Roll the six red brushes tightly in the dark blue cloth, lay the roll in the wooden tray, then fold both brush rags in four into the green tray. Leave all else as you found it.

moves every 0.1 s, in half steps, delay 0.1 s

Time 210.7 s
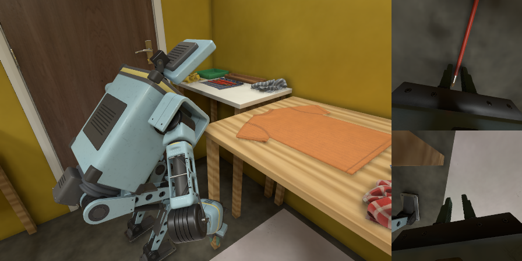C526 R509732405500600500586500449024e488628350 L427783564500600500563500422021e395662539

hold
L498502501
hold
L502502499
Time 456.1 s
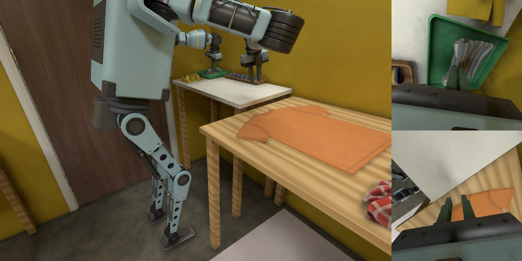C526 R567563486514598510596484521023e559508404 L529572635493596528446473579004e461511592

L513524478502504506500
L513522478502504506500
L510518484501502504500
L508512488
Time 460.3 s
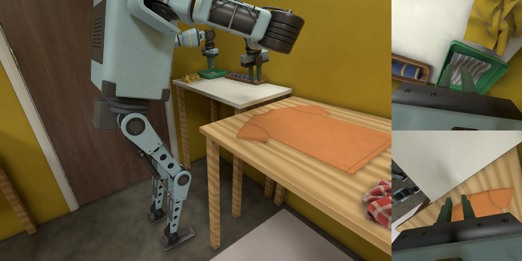C526 R567563486514598510596484521023e559508403 L523566624505600509433497574023e446516599

Le507526481
Le507524481
hold
hold
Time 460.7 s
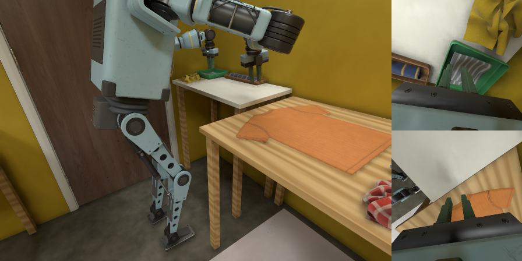C526 R567563486514598510596484521023e559508403 L523566624505600508433497574023e448521595

hold
L489500493
L477502485497500503500
L465502477493502504500
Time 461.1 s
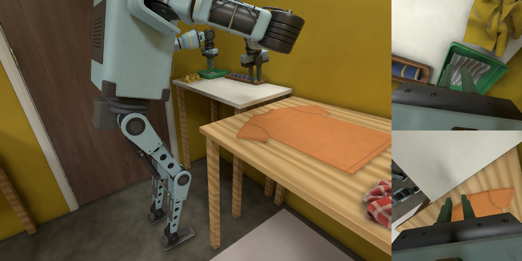C526 R567563486514598510596484521023e559508403 L522566623504600508433497574023e447522595

L458502472493504504500
L454506470491504505500e456508513
L456512472491502505500e456498516
L466528479493502504500e463498512
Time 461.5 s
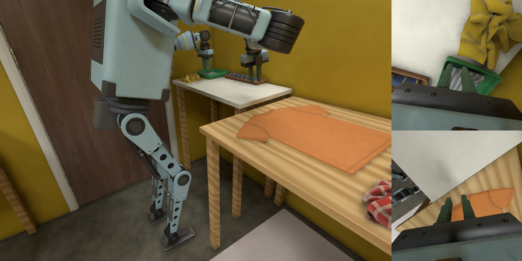C526 R567563486514598510596484521023e559508403 L513567617501600502434499576023e439524597

L481540487e478506502
L486542496e487512497
L487534500
L487522503
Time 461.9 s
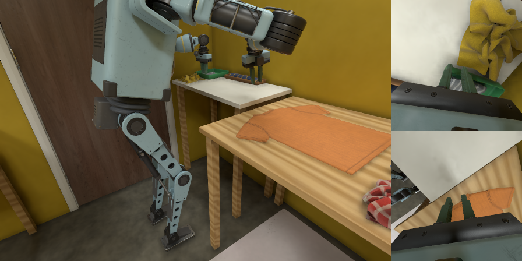C526 R568563485514598510597484521023e559508403 L510574614500600500435500576023e434525598

hold
L488506502
hold
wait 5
L490494503498496501500
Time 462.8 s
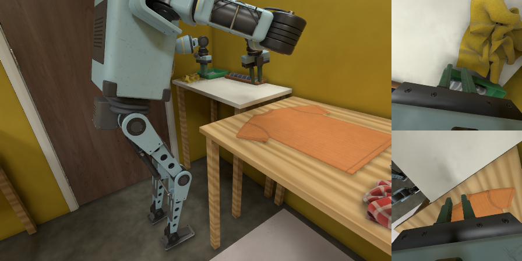C526 R568563485514598510597484521023e559508403 L510575614500600500435500576023e433526598

L493482504498494501500
L502466509500490500500
L513458515500486500500
L526472522500480500500
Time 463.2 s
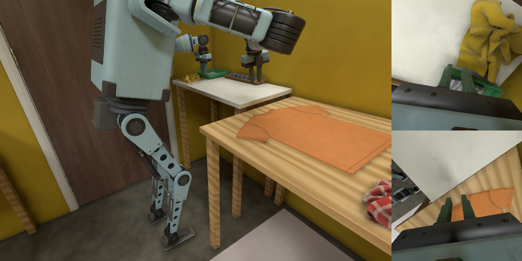C526 R567563485514598510596484521023e559508404 L510570615500600500431500572023e436523598

L538490520500480500500
L537496516500484500500
L526498512500488500500
L512500508
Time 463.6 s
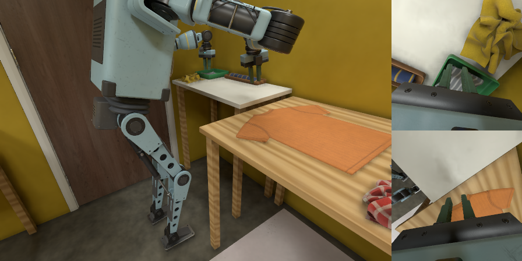C526 R567563486515598510596484521023e559508404 L518567618500600499422500563023e445521597

hold
hold
hold
L500500500501498502500
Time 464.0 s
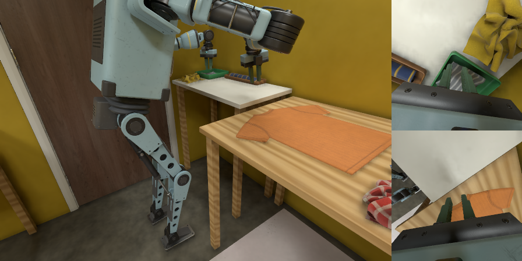C526 R567563486515598510596484521023e559508404 L519567619500600499421500561023e445520597

hold
L500502500500500500500e504514489
L500502500e509526479
Le511528475
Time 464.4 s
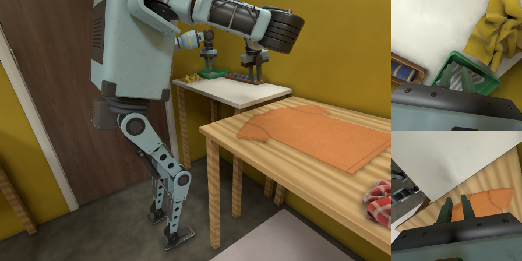C526 R567563486515598510596484521023e559508404 L519567619500600500421500561023e446523595

Le512526474
Le515524472
Le515522472
Le515520472
